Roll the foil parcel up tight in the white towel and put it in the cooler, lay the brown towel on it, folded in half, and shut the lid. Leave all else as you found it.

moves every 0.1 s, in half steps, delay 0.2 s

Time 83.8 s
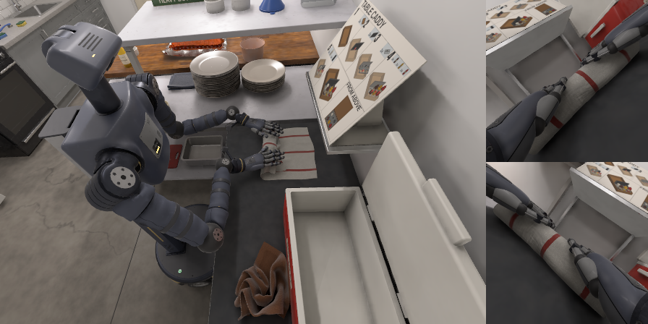C552 R509713411549585518582448524024t558607567i527639602m505654601r482645597l461623585e458681315 L512713452547585475424553537027t559395569i527358599m505347602r482355597l460377585e396696464

R550524493t495495512i499504496 L550528497t492503510i500501500
R551524491t496495512i499503496 L548526499t494504510i500501499
R553522491t498494512i499500499 L550524497t496504509i500496495
R555520491t500494509i500499500 L550522499t496504509i500494494
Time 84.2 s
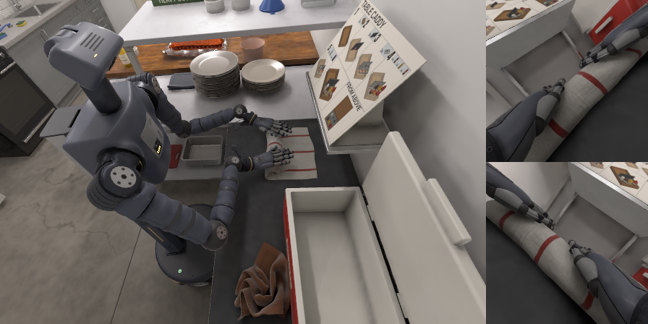C552 R519712410548586517582449524026t554607570i527642599m505653602r482645597l461623585e461679316 L522712452545586476422551537024t553394571i527363605m505347602r482355597l460377585e405695464

R555520489t499494509 L552520499t500505508
R553520489t500495507i501503496 L552516497t502504506i500495495
R555522491t502495505 L554522497t502503504i500497496
R561526491t502498502 L556530497t503502501i500498497
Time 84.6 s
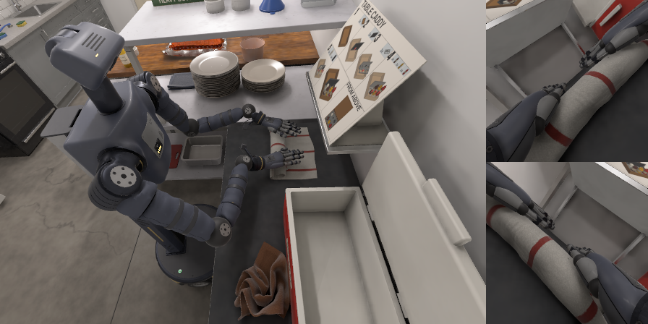C552 R529712409547587516583450524030t553601580i526639602m505653602r482645597l461623585e465676318 L532712451544587477421549537030t550398580i527359600m505347602r482355597l460377585e415693464

R561528491t501500500 L556532499
R559532491t501501498 L554534497t503501499
R549532491i500503496 L544532496t504501499
R533528492t501501498 L528528496t503500498
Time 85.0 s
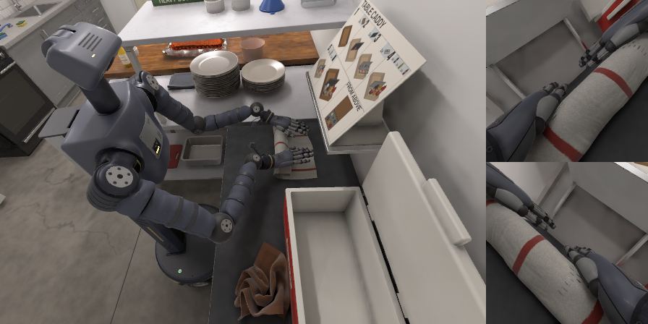C552 R539710409546587516584451525032t555599582i527640601m505653602r482645597l461623585e468673320 L543710451543588478421548537033t552399581i527356597m505347602r482355597l460377585e426690463

R514524497t502501497 L512524497t503499497
Rt501502497 Lt502498497
R500520498t501501497 Lt501498497
Rt501501498 Lt502499497
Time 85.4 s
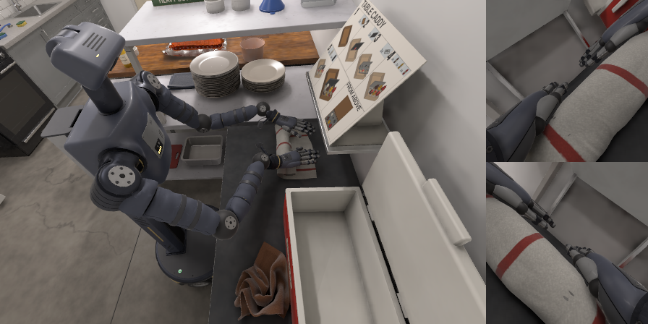C552 R545711408544589514585454525030t555601579i526641601m505653602r482645597l461623585e470671322 L548711451541588479420547538032t554399579i527356596m505347602r482355597l460377585e432687463

Rt501501498 Lt502499497
Rt500502498 Lt502499496
Rt501502497
Lt501499498
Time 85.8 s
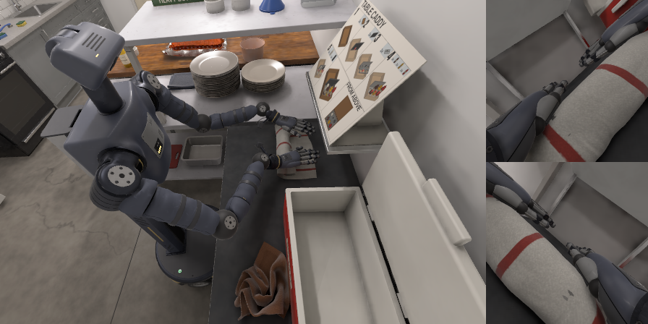C552 R545711408544588514585453525029t555603576i526641601m505653602r482645597l461623585e470671322 L548711451542588479420547538030t556396575i527356596m505347602r482355597l460377585e432687463

Rt499501499i500499500 Lt500499500
Rt502500499i500503496
Rt501499500 Lt500501501
Rt502499500
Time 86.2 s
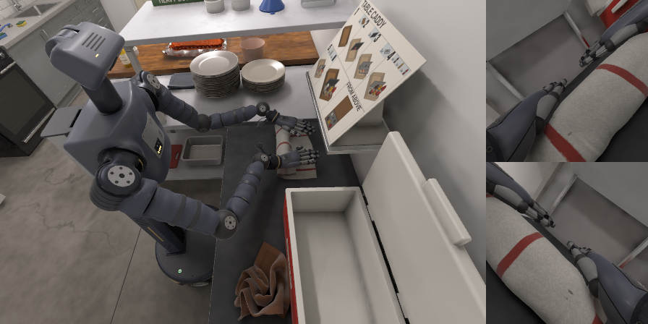C552 R545711408545588514585453525026t555605573i526639602m505653602r482645597l461623585e470671321 L548711451542588479420547538029t556395572i527356596m505347602r482355597l460377585e432687463

Rt501499501 Lt502501501
Rt501499501 Lt501501501
Rt500499502i500499500
Ri501503496 Lt501501501
R500516500 L498516498
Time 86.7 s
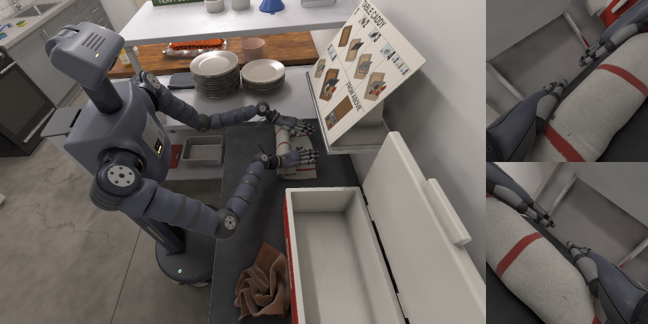C552 R545711408544588514585453525028t556604573i526641601m505653602r482645597l461623585e470671321 L548711451542588479420547538029t555396574i527356596m505347602r482355597l460377585e432687463

R500506500 L498508498t501501501
R500490500 L498492498
R498470500i500499500 L496472498
R484460501498500498500t499500500i500503496 L482460501500498498500
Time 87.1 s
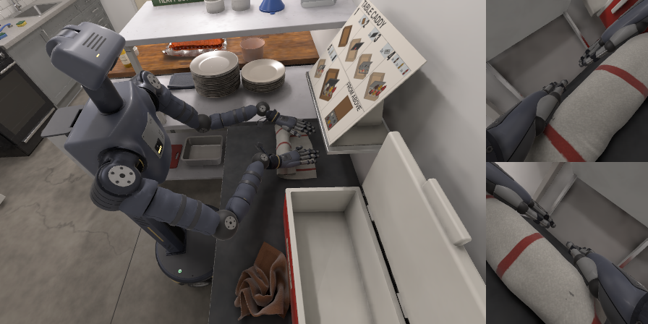C552 R545711408545588514585453525028t556604575i527641601m505653602r482645597l461623585e470671321 L548711451542588479420547538030t556396575i527356596m505347602r482355597l460377585e432687463

R462464502e505490484 L462464504502498500500t500499500
R442478503498500504500 L442478507504500502500
R428492506496500508500 L425492508504500506500
R422502506496498508500i500499500 L419500509504498508500t500500499
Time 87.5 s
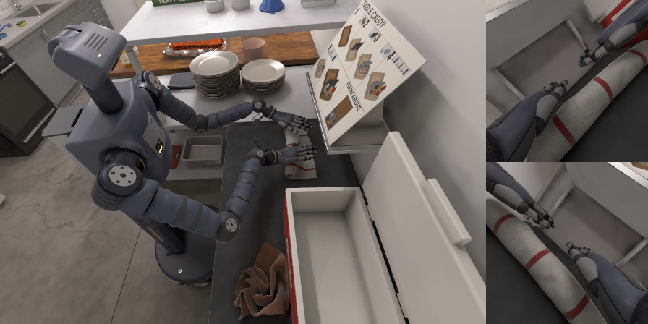C552 R539703408545588513585453525028t555604575i526640601m505653602r482645597l461623585e471670319 L542704451542589480420546538030t556397575i527356596m505347602r482355597l460377585e428689464

R424502504498498508500i500503496 L419502509506498508500e435516510
R436502502498500506500 L434500506504500506500t499500500e448512507
R456502504498500504500 L456500504502500504500t500500501
R476502503498500504500 L478502503
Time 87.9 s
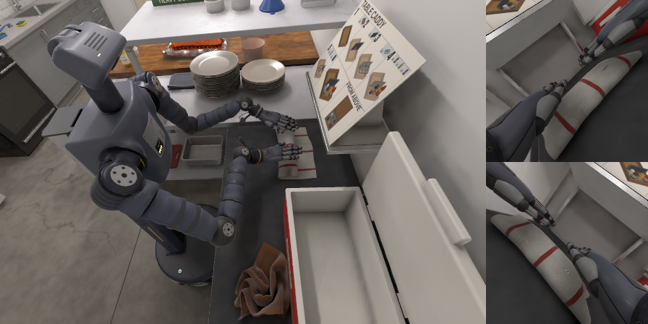C552 R523703409540591511587459527028t555604575i526639602m505653602r482645597l461623585e468673316 L525703453538591484417541538030t556396574i527356596m505347602r482355597l460377585e414692467

L492502502
Ri500499500
R500500500i501503497
Lt500500499
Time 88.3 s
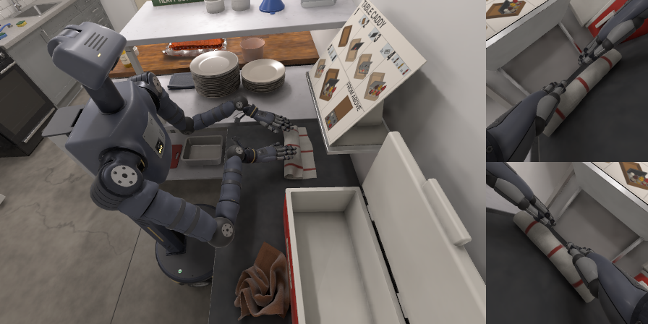C552 R518703409538592510588461527028t555604575i526641600m505653602r482645597l461623585e466674316 L520703453536592484417540538030t556396575i527356596m505347602r482355597l460377585e409694468

hold
Ri500500499
Ri500500499
hold
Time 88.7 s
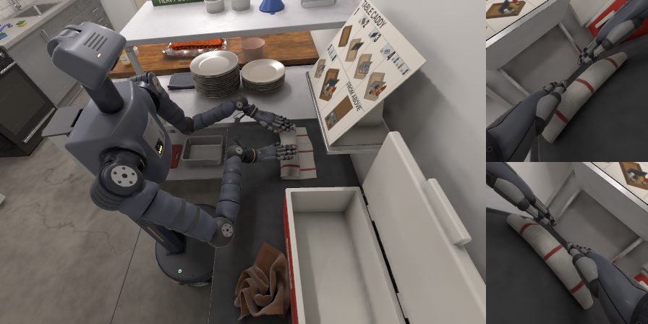C552 R518703409538592510588461527029t555604575i527643598m505653602r482645597l461623585e466674317 L520703453536592484417540539030t556396574i527356596m505347602r482355597l460377585e409693468

Ri500503496
hold
hold
hold
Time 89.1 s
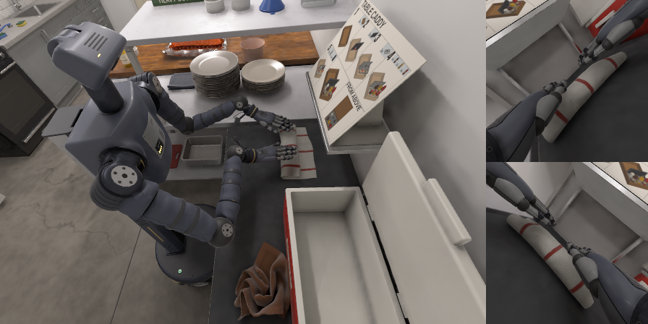C552 R518703409538592510588461527028t555604575i526640601m505653602r482645597l461623585e466674317 L520703453536592484417540539030t556396574i527356596m505347602r482355597l460377585e409693468

hold
hold
hold
hold
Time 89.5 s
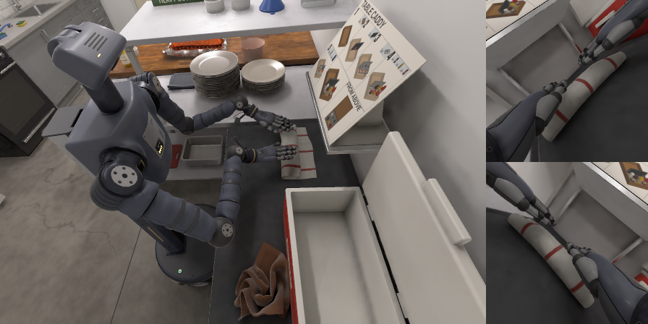C552 R518703409538592510588461527028t555604575i526640601m505653602r482645597l461623585e466674317 L520703453536592484417540539030t556396574i527356596m505347602r482355597l460377585e409693468

R502506500 L502506500
R504514500 L504516500500500502500
R508524500 L510528501
R514534499502500502500 L516538501502500502500
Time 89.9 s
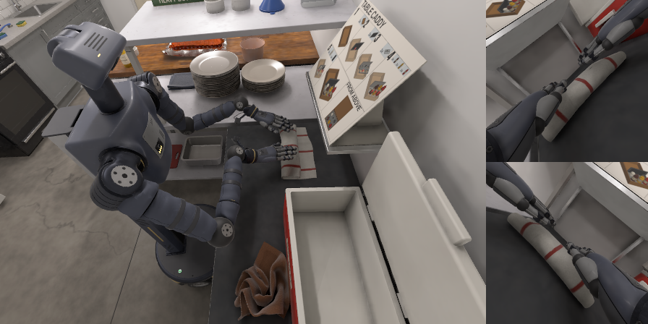C552 R518704409538592510588461527028t555604575i526640601m505653602r482645597l461623585e466674317 L520704453536592484417539539030t556396574i527356596m505347602r482355597l460377585e409693468

R516540499502498504500 L518544499
R516540499 L516544499500502502500
R512534499500500502500i501502497 L512538499i500502502
R506526500500500504500i502496504 L506532500i501505507
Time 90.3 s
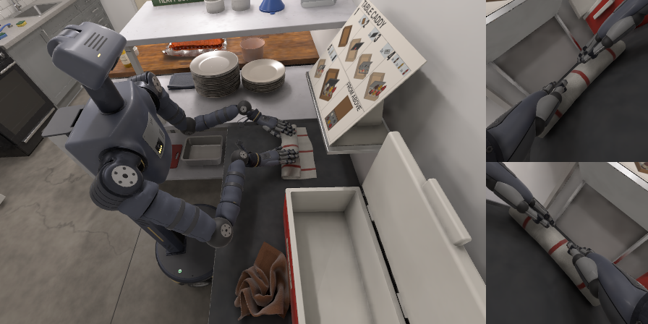C552 R521711409537592511588461528029t555604575i525643598m505653602r482645597l461623585e465676317 L524712453535592484416539539032t556396574i526353593m504345600r482355597l460377585e410693467

R510518501i503496504 L508524498i501508510m500504505
R516516499i503495505m500500501 L514520499504500508500i501510512m500505507r500502502
R524520497i504495505 L524520497i501511514m500506508r500502503
R534522498i504494505 L532524498i501512515m500506507
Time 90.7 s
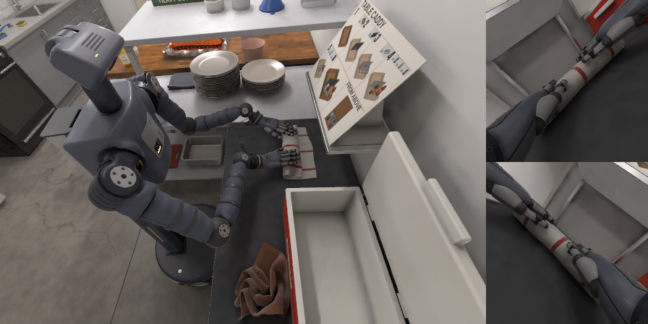C552 R523713409538591513587460527031t555604575i525647593m505654601r482645597l461623585e464676317 L526714453537591483417541538035t556396574i526350588m504343598r482354596l460377585e412693467

R540522498 L538526498i501510512
R544522496 L540528498i501512513m500506506r501500500
R548520497i502495504 L544530496i501512513r500500499
R550520497i501494505 L546530497t499500501i500513514
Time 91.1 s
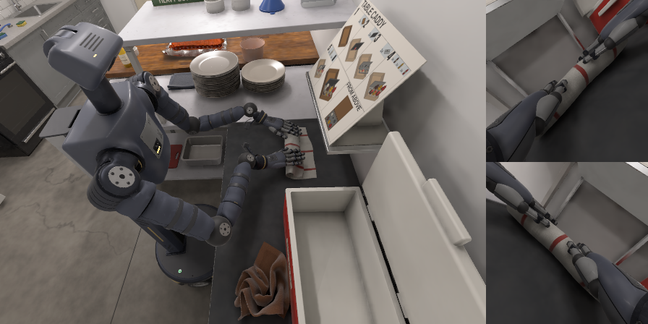C552 R529713409539591514587459527029t556605572i527644595m505654602r482645597l461623585e465675318 L532713453538591483418542538031t556396574i527353592m504348604r482355598l460377585e418692466

R552524495t499498506i500496505m500499500 L546530497m501500500
R552526497t499497508 L546532499t498501504m500499499
R550526497 L548534499t497501505m500498498
R550528495t501494511i499500501 L548534499t496502507m500498498
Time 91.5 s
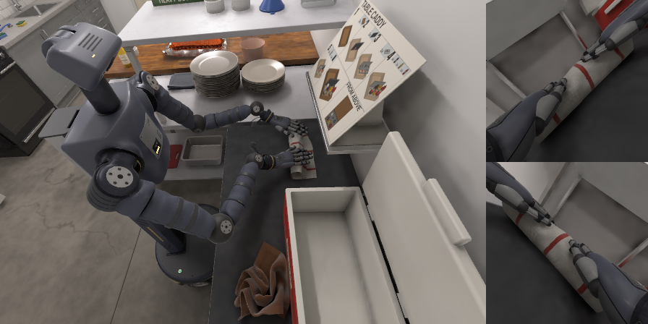C552 R538712408539591515587458527023t555607568i528639600m505653603r482645597l461623585e467673320 L541711452539590481418543538025t558395570i528359599m505350606r482355597l460377585e426689465

R550530495t500494511 L546534499t496503508i499505505m500498498
R548530493t500493512i499501500 L544534498t495503510i499502502m500498498
R546532493t500493513i499502498 L544534498t495504511i499499499
R546530493t503492512i500504497 L546534501t496505511i500496497
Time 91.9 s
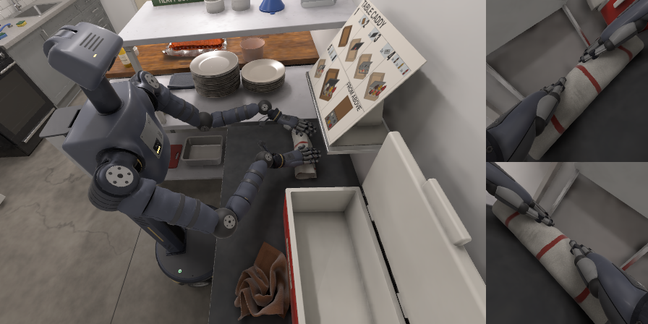C552 R547711409539591515587459526023t552608569i527640600m505653602r482645597l461623585e470670323 L550711451537591481417542538022t557394569i527365605m505348603r482355597l460377585e435685464

R548532493t505492511i500503497 L548534503t497505511i500495496
R551534491t503493508 L550534505t498505510i500495494
R550532493t505493508 L548534505t501506509i500496495
R548532493t506493507 L546534505t500504506
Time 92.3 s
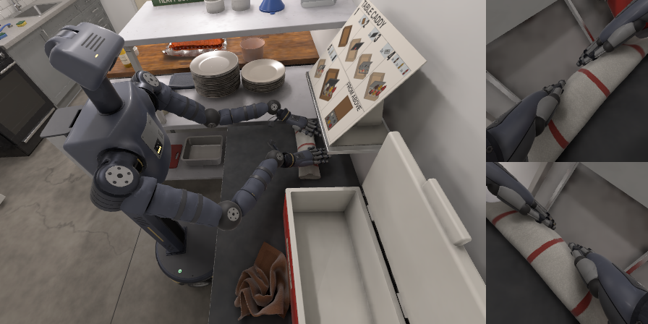C552 R558711408537592514588460526027t552605574i527643598m505653602r482645597l461623585e473667328 L560711450535592482417540538026t552394574i526360601m505347602r482355597l460377585e446678462

R540526492t506493506i500499500 L538532506t501504506
R528524496i500503496 L526528503t505505505
R516522501t507494503 L514526503t506505503
R506522504t508497499 Lt505503502
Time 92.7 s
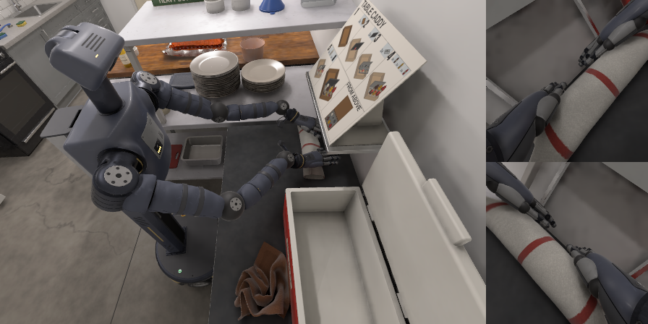C552 R567713407536592513589462527029t553602580i526639602m505653602r482645597l461623585e476663334 L570713450534592483416538539030t551397578i527357597m505347602r482355597l460377585e457668459

Rt507499497 Lt505503500
Rt506500497
Rt505500497 Lt503502501
Rt503500498i500499500 Lt504502501
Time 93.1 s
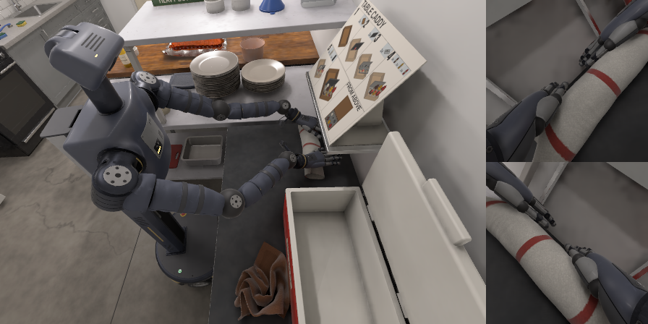C552 R568713406536592513589462527031t557601578i526641601m505653602r482645597l461623585e476662336 L571713450534592483416538538032t555398578i527357597m505347602r482355597l460377585e459665458

Rt501501498i500503496 Lt504502500
Lt503501500
Rt500501499 Lt503501500
Rt499501500 Lt503501499
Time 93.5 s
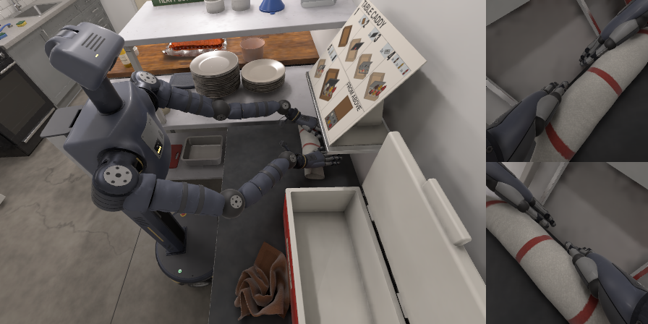C552 R568713407536592513588462527029t559602575i526639602m505653602r482645597l461623585e476662336 L571713451534592483416538538031t555398577i527357597m505347602r482355597l460377585e459665458

Ri500499500 Lt502501500
Ri501503496 Lt502501499
Rt499500500 Lt503501500
R502518500 L500522498t503501500
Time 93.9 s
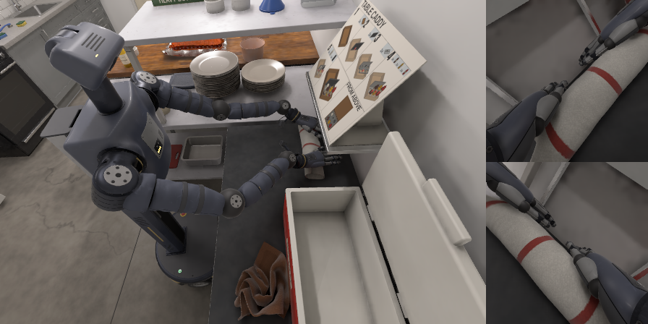C552 R568713407536592513588462527027t557604574i526639602m505653602r482645597l461623585e476662336 L571713451534593483416538538030t555397576i527357597m505347602r482355597l460377585e459665458

R502506500 L500510498t503501500
R502492500 L500494498
R494466498496504500500i500499500 L492472494
R481440489498508500500i500503496 L481446485502496496500
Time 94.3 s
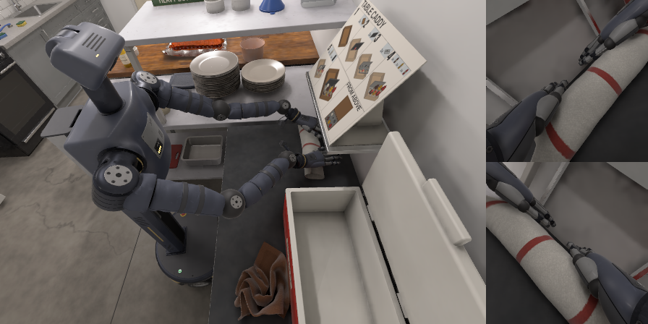C552 R568713407535593513589462527028t555604574i527641600m505653602r482645597l461623585e476662335 L571713451533593483416537539030t556397575i527357597m505347602r482355597l460377585e459665458

R457434474498512500500i500503496e501496446 L461440476500492494500t499499500e445552519
R440442461498516502500e496502438 L444448465498490492500t498499499e435556522
R432450454498520504500e489508441 L436460458496488492500
R430454454498520504500e487508449 L434464456496488492500e432552498
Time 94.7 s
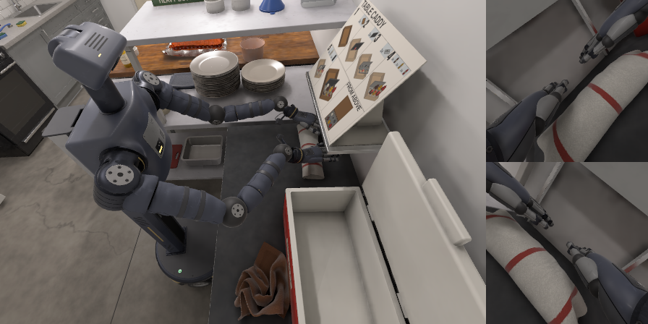C552 R562701403536593509590463522028t556604574i526640601m505653602r482645597l461623585e477661328 L565703447536592486415539536030t557397575i527357597m505347602r482355597l460377585e452673461

R428456454498520504500e487506455 L434464454496488492500e438542501
R427456452498522504500e488506461 L434464454496488492500e442538493
R427454452498522504500e490504467 L432464454498486492500t500499500e446534493
R429454452498522506500e492502471 L434464454498486492500e450528497
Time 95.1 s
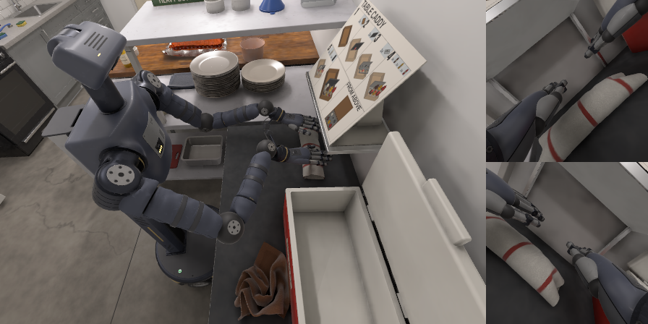C552 R547691392535594502593465508028t556604574i526640601m505653602r482645597l461623585e475663316 L551695437544589488415545527030t556397574i527357597m505347602r482355597l460377585e437685462

R430458454498522506500e493500478 L438466456496488492500e456522498
R434460456498520506500 L440468461496490494500e460518492
R450468467498516504500 L452474469498492494500t500501500e472512498
R465478476498510502500 L469484478500494496500e484506499
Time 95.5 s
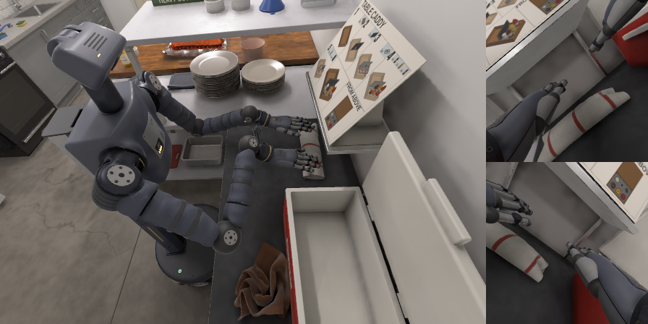C552 R532681381533594496594467492028t556604574i526641601m505653602r482645597l461623585e473664309 L538687427551586491416551517029t556396574i527357597m505347602r482355597l460377585e425691460

R483490487498506502500 L485494489t500500501
hold
R500502502500500502500 L502500500498500500500
R500500502 L502500500
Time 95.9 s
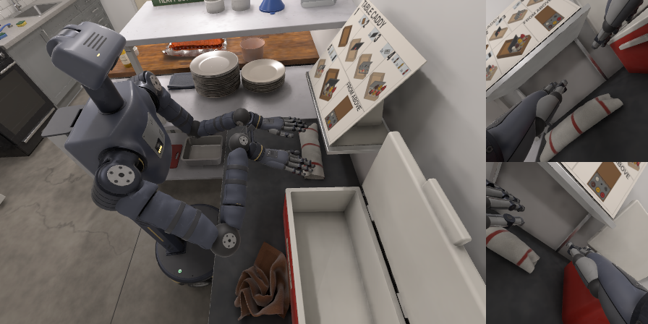C552 R525677376531595493594468486028t556604574i526641601m505653602r482645597l461623585e472664307 L532683423553584493417554514030t556396574i527357597m505347602r482355597l460377585e421693459

L500500500500500500500
Rl499501498
Rt507496502i499500500m500499501
Rt521474517i498490510m500490510r501496505l500501499
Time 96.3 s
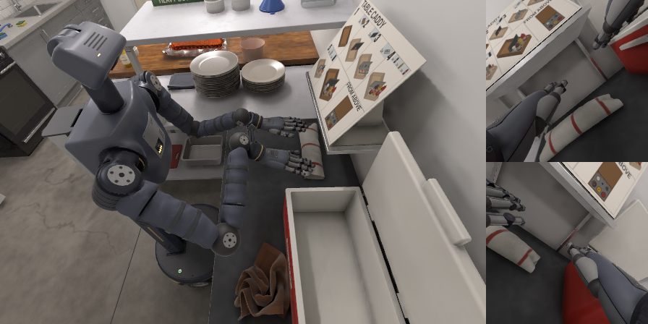C552 R525677376530595493594469486028t556604574i526641601m505653602r482645597l461623585e472663307 L532683423553584492417554514029t555396575i527357597m505347602r482355597l460377585e421693459

Rt518444536i496478518m499478517r502488512l502498503
Rt489417547i496475518m499464520r504472520l506493508
Rt444408535i497476514m499468514r504474517l510485514
Rt446438518m500478507r503479510l508488511
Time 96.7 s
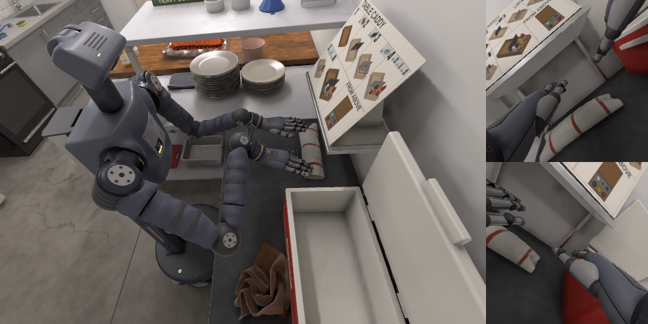C552 R525677376530595493594469486047t576569597i523626614m504638615r484638605l461622587e472663307 L532683423553584492417554514029t555396575i527357597m505347602r482355597l460377585e421693459

Rt460465501m500488502r502486505
Rt485486497r501491503l503494504
Rt493493498
Ri500499500
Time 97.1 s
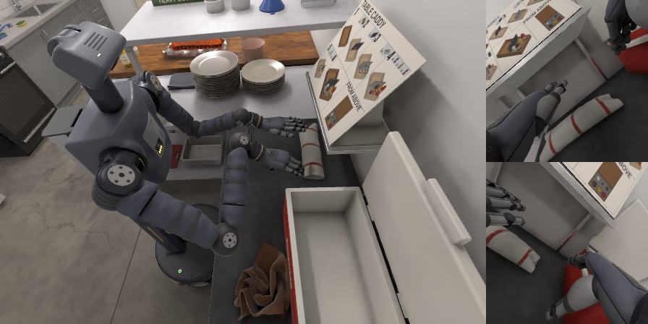C552 R525677376530595493594469486096t520493625i521607624m504608625r487610620l470607600e472663307 L532683423553584492417554514029t555396575i527357597m505347602r482355597l460377585e421693459

hold
hold
Lt507505502i500503504m500501501
Lt522527516i498513513m500510509r501504505l501501501
Lt518557535i496522519m499523517r502513513l503504505
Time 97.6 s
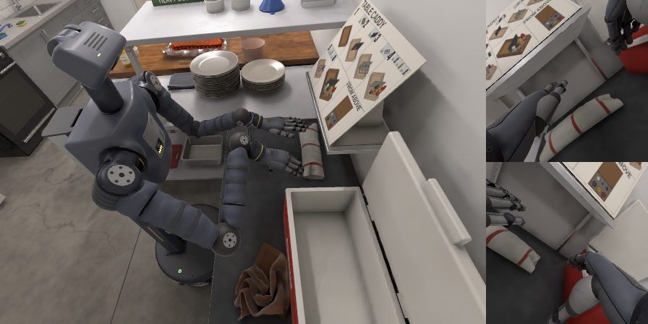C552 R525677376530595493594469486096t515488623i521606624m504607625r488607621l473602603e472663307 L532683423553584492417554514029t555396575i527357597m505347602r482355597l460377585e421693459

Lt489583545i495528520m499535519r504521517l506507508
Lt443592535m499532513r504526517l509512512
Lt446561518i498512507m500524507r503521511l509514512
Lt461531502i499509504m500513502r502516507
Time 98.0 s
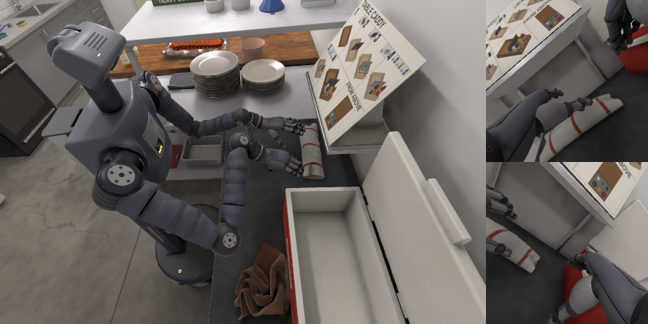C552 R525677376530595493594469486096t515488623i521606624m504607625r488607621l473602603e472663307 L532683423553584492417554514068t568461616i522382618m504376621r485371612l464382591e421693459

Lt486514497i500507503m500506501r501510504
Lt493508497l501502502
hold
Lr500501500
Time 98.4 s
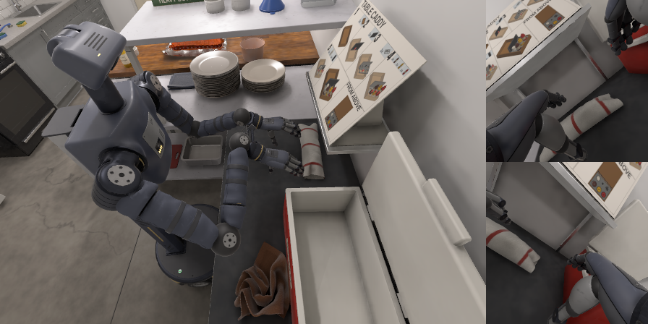C552 R525677376530595493594469486096t515488623i521606624m504607625r488607621l473602603e472663307 L532683423553584492417554514096t518509624i521393624m504393625r488392621l471395601e421693459

hold
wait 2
B500500502
B500500513
B500500531
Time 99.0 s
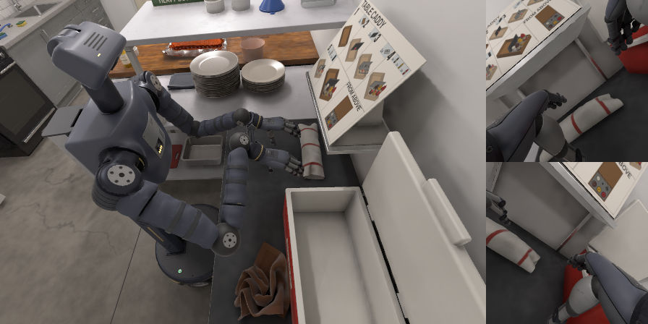C552 R525677376530595493594469486096t515488623i521606624m504607625r488607621l473602603e472664307 L532683423553584492417554514096t515513622i521394624m504394625r488393622l472395602e421693459

R500500504 L498500504 B500500548
B500500558
L498500506 B500500561
B500500557
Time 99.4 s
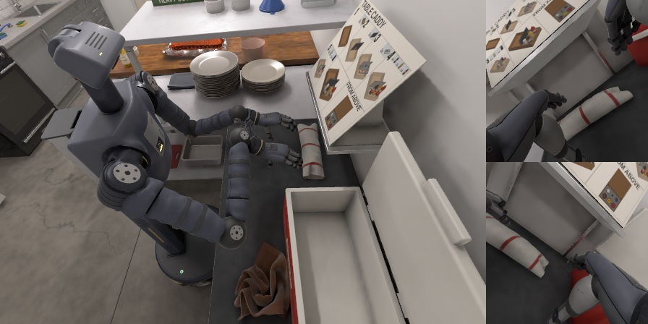C552 R525677388531595496595469494096t515488623i521606624m504607625r488607621l473602603e478664315 L528683435554584497416554507096t516513622i521394624m504394625r488393622l472395602e414693462

B500500546
L500500496 B500500530
L502500496
R500500496 L502500494
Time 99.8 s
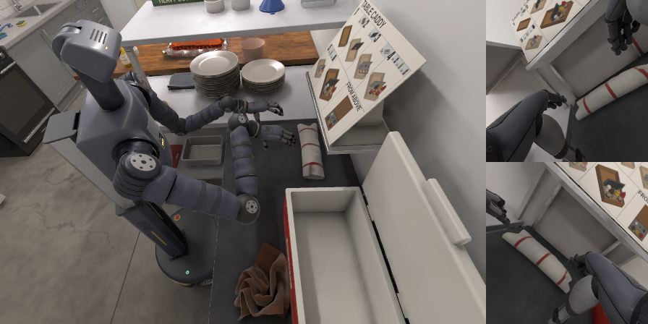C552 R522677412531595501594469510096t515488623i521606624m504607625r488607621l473602603e488664332 L516683459553584506416554492096t515513622i521394624m504394625r488393622l472395602e400693466

hold
hold
L500500502
hold
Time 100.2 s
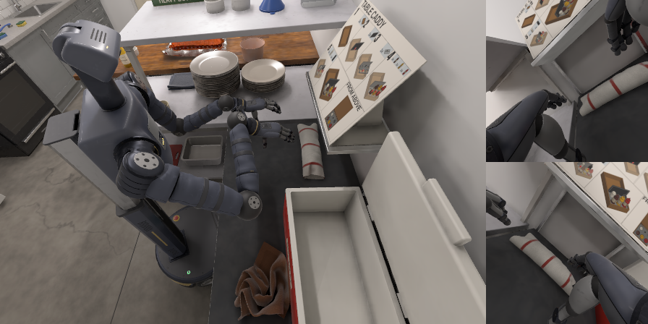C552 R522677415531595501594469512096t515488623i521606624m504607625r488607621l473602603e489664334 L515683461553584507416554491096t515513622i521394624m504394625r488393622l472395602e399693466

hold
hold
hold
hold
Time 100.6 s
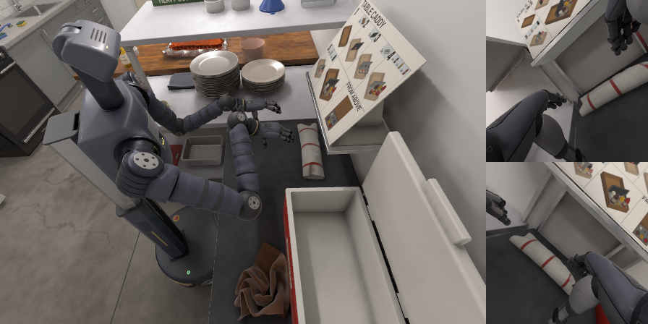C552 R521677415531595501594469512096t515488623i521606624m504607625r488607621l473602603e489664334 L515683461553584507416554491096t515513622i521394624m504394625r488393622l472395602e399693466

hold
hold
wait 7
R516504505500502502500
R533508510500504502500
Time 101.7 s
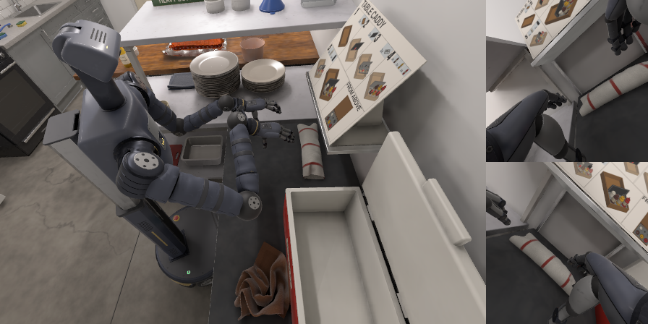C552 R521677415531595502594469512096t515488623i521606624m504607625r488607621l473602603e489664334 L515683461553584507416554491096t515513622i521394624m504394625r488393622l472395602e399693466

R559514517502508504500
R581520523502512506500
R595522527502514508500e512482543
R598524530502514508500e513476549
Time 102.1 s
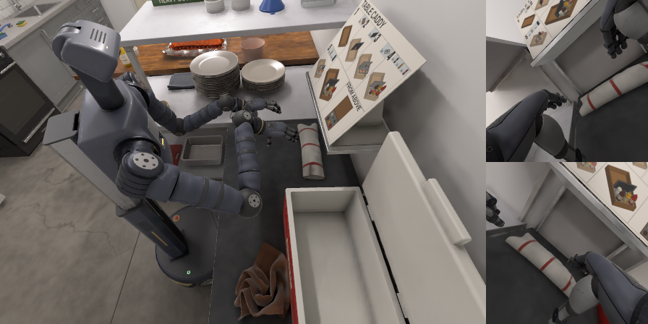C552 R529679417529596501595471509096t515488623i521606624m504607625r488607621l473602603e490663336 L515683461553584507416554491096t515513622i521394624m504394625r488393622l472395602e399693466

R597522527504512506500e509476555
R589522525504512504500e505476556
R567516520502510504500
R543510512502506502500
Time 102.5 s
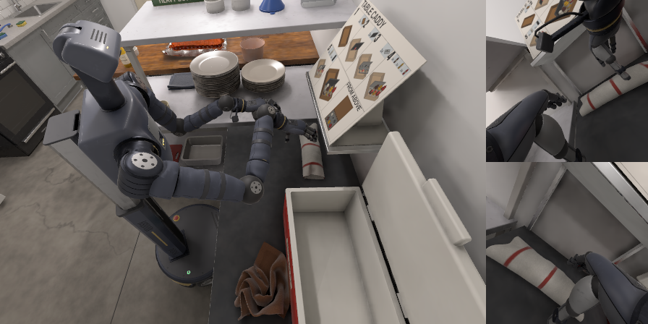C552 R549684423523597499597477499096t515488623i521606624m504607625r488607621l473602603e492659347 L515683462553584507416554491096t515513622i521394624m504394625r488393622l472395602e399693466

R522504505
R506500500
hold
hold
